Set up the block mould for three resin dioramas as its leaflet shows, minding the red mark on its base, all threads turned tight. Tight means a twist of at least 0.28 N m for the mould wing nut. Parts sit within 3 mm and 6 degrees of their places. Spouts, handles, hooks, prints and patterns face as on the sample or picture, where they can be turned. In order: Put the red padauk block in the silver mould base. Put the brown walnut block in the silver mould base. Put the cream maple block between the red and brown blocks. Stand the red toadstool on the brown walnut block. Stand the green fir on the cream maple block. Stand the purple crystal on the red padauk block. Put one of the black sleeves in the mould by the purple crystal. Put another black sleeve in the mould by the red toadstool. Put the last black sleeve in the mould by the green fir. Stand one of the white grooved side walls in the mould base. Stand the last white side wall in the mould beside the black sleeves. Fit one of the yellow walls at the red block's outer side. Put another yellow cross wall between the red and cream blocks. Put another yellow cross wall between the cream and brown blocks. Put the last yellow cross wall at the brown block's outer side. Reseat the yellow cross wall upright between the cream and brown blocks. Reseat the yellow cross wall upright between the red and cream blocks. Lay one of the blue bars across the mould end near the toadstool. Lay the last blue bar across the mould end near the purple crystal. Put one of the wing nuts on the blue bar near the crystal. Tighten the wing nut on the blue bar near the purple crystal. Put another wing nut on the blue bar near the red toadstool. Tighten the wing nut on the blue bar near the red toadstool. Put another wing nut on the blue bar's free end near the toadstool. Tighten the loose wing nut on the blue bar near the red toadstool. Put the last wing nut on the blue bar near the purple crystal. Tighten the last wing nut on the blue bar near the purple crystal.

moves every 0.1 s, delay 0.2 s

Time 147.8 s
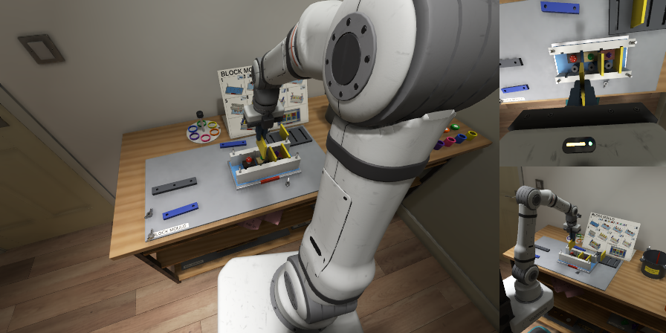C551 R508616375497599510596500529007e527514290

R501509500
hold
R500500500
hold
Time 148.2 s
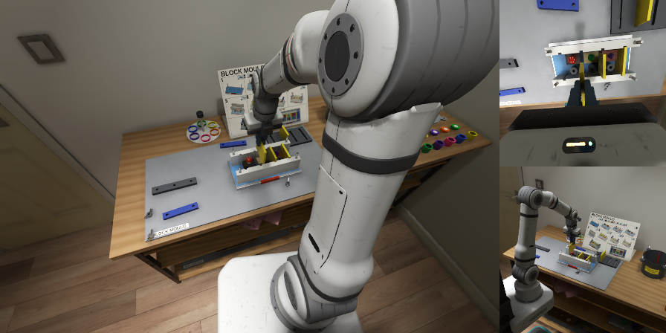C551 R508620376497599511596500529007e527514292

hold
R500500499500500500510
R500500499500500500507
hold
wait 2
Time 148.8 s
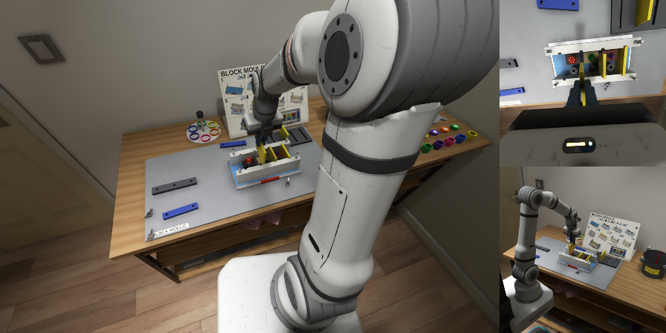C551 R508620375497599511596500529014e527514292

hold
hold
R504502507499500500506
R509505516
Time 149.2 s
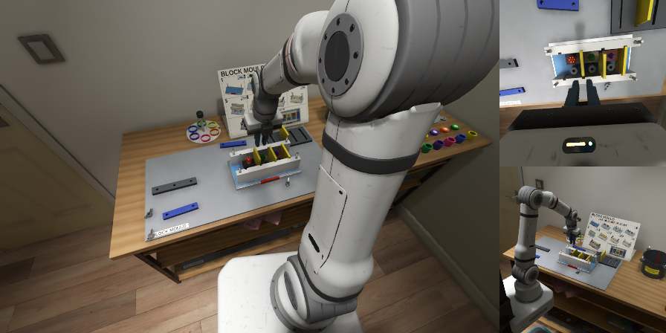C551 R508620375497599511596500529014e527514292

R516510530498500499500
R522513540498500499500
R526515546498500499500
R527516547498499499500
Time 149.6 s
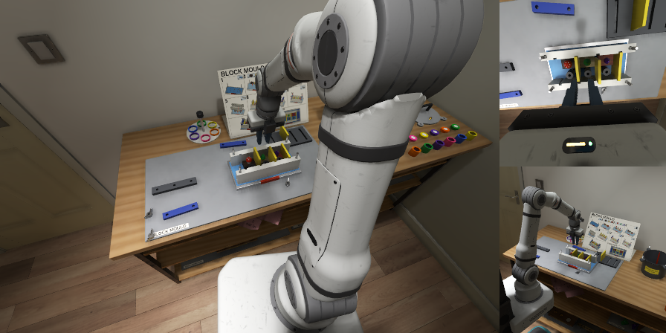C551 R513623384498600508596500529020e527518304

R526515547498499499500
R526516547498500499500
R527516548498500499500
R527516547498500499500
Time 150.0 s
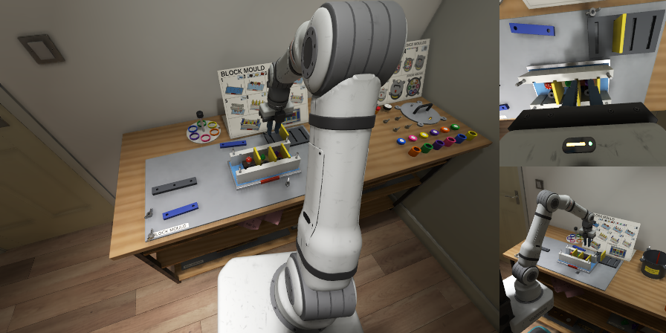C551 R524629404499600505595500530020e530528323

R525518545498500499500
R522521540
R514521527499500500500
R507518513
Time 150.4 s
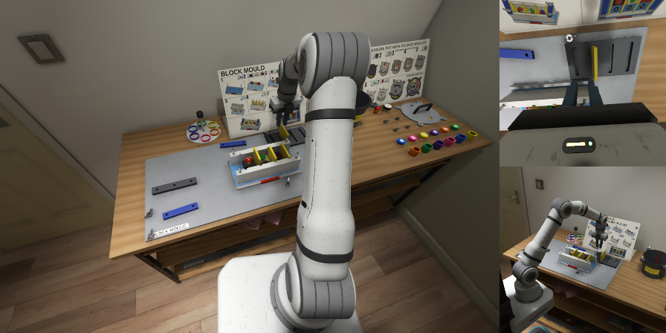C551 R535637423500600501595500530020e534542340

R502510504
hold
hold
hold
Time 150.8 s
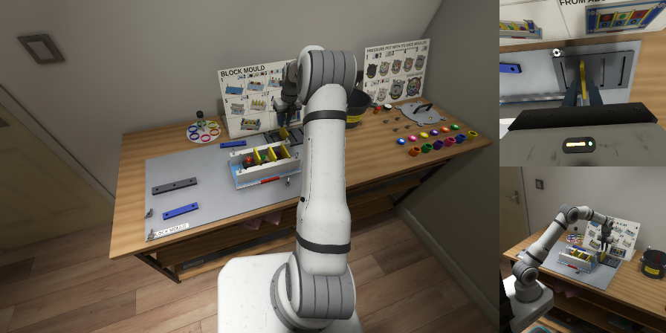C551 R538643429499600500595501530020e536547344

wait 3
R500506500
R500513500
R500517499
R500515499
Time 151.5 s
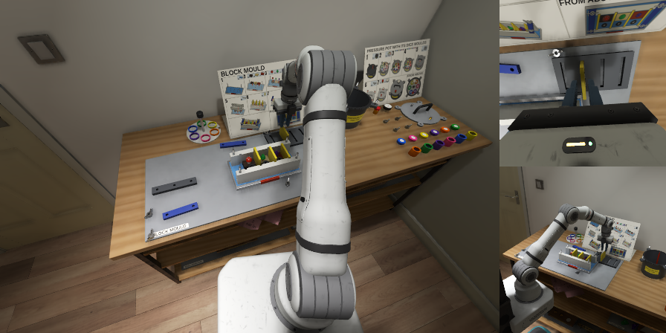C551 R538645429500600500595500530020e535548345

R500509500
R500504500
hold
R500499500500500499480
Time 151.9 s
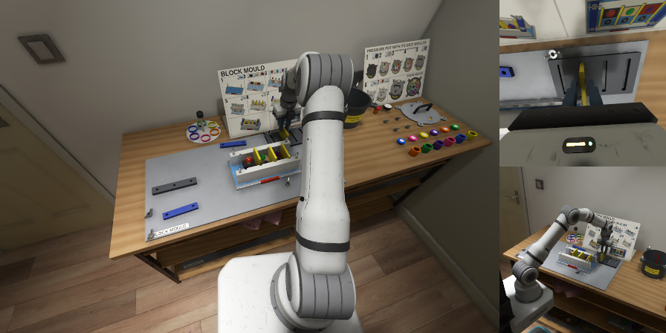C551 R538650429500600500595500530020e536549346

R500499500
R500500500500500500500
hold
hold
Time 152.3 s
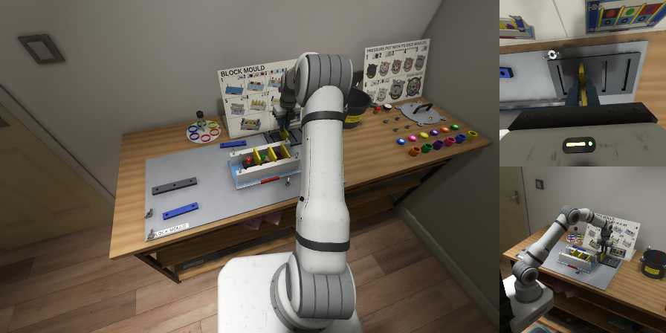C551 R538650429500600500595500530008e535549346

hold
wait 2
R500492500
R500482500
R500468500
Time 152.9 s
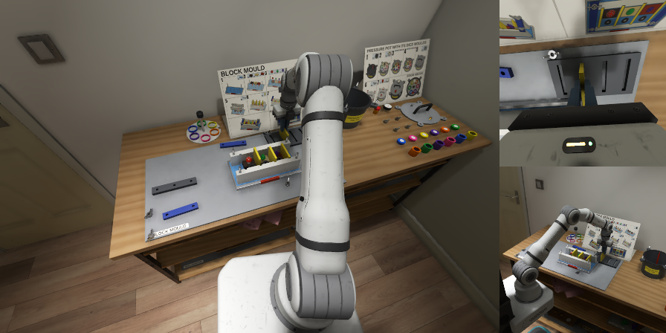C551 R538650429500600500595500530007e535549346

R498460498
R493456492
R485460484
R475471473
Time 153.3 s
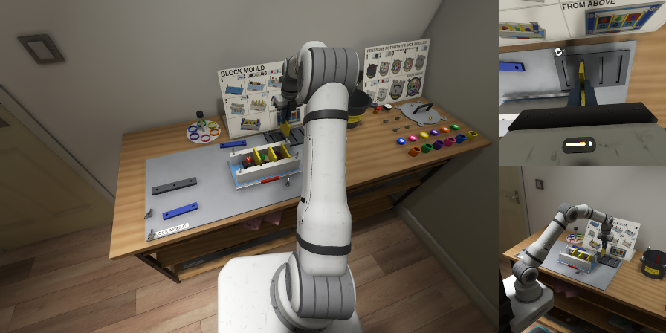C551 R537634427500600500595500530007e535543340

R467483464
R463491459
R463494458
R463496459
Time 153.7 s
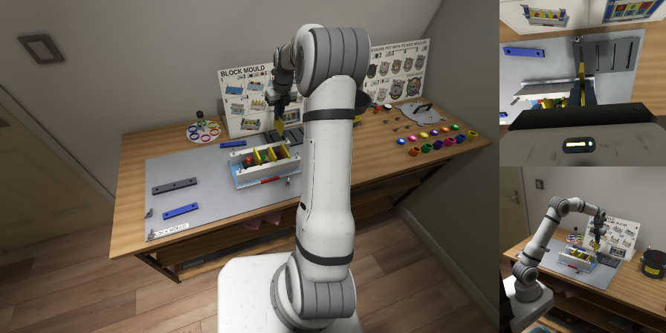C551 R524625414500600501595500530007e529531328

R462496459
R462497458
R463497459500501500500
R463499460
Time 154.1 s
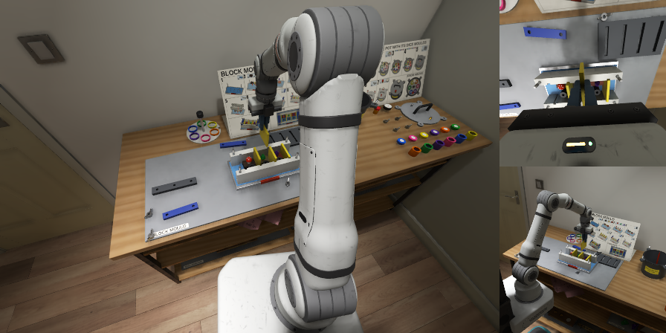C551 R508624397500600501595500530007e523523315

R465501462
R473505470
R482509480
R491510490
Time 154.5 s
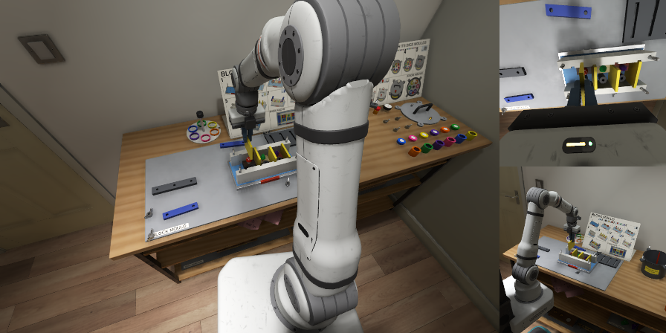C551 R494625381501600501596499530007e519519305

R496508496
R499505498
R500503500
hold
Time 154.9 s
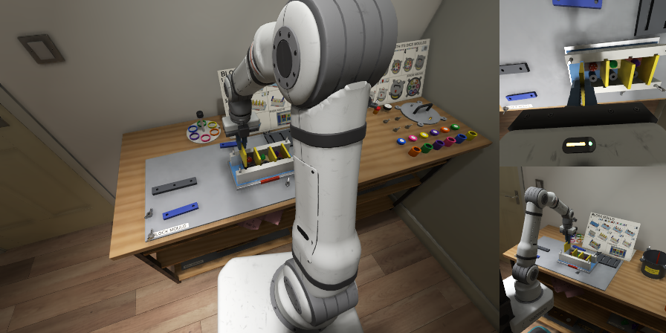C551 R491628378500600500596500530007e518519305

hold
hold
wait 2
R501493498
R501487496501500501500
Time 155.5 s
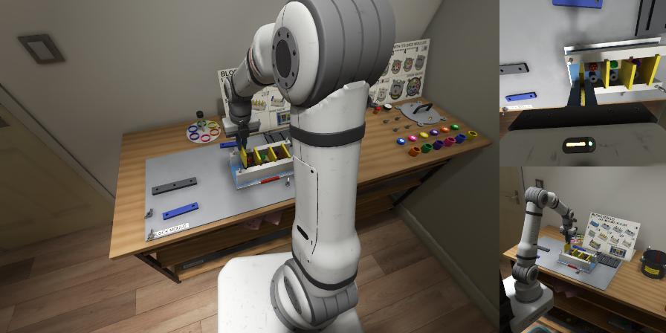C551 R491629379500600500596500529007e518519305

R502480494502500501500
R502477493502500501500
R502476493502500501500
R502476493502500501500
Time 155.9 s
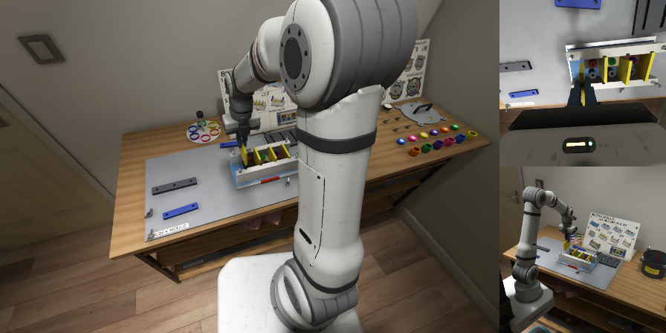C551 R492621376499600503596500529007e520517299

R503476493503500501500
R503476494
R502479494502500500500
R501483495502500500500
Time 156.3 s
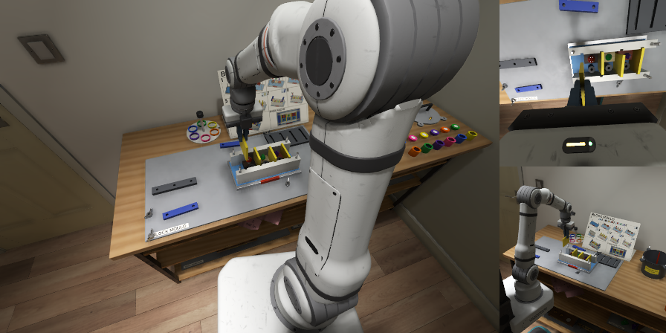C551 R493611374498600506596500529007e523514291

R501488496
R501492498501500501500
R501495500
hold
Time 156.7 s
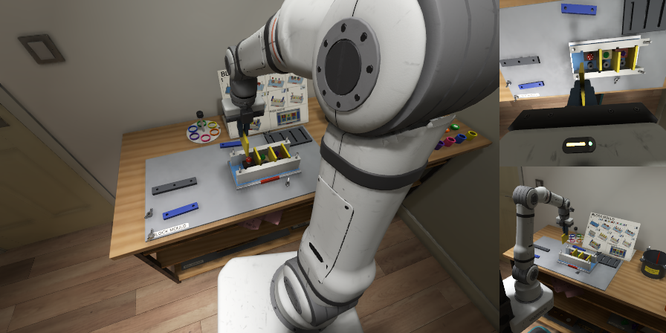C551 R493606372497600509596500530007e525513286

hold
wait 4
R500499498
R501499496501500500500
hold
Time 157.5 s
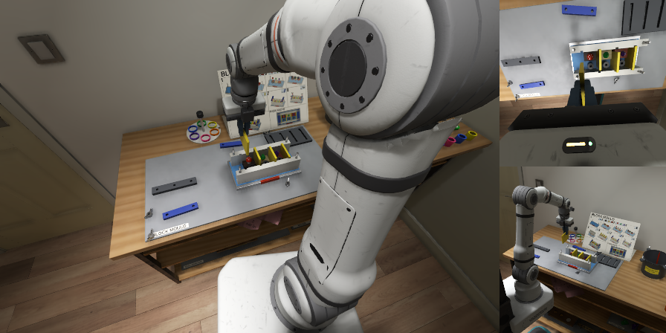C551 R494605372497600509596500529007e525513286

R500502498
R500504500
R500505500
hold
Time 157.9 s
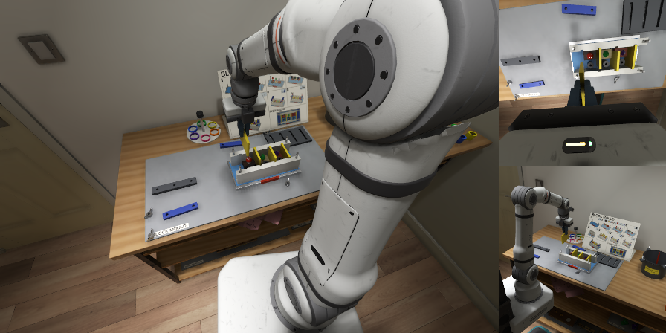C551 R494605371497599510596500530007e526513285

R500501500
hold
hold
hold
R500505500
